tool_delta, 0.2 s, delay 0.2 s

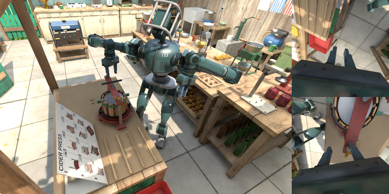R -215 561 924, 0 100 0, -66 0 -76, 55. L 231 529 668, -11 96 -24, 80 23 55, 24. Base. Camera 846, 3 64 77, 100 -5 0

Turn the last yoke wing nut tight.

R472520501499500496501 L500500500 B500500500
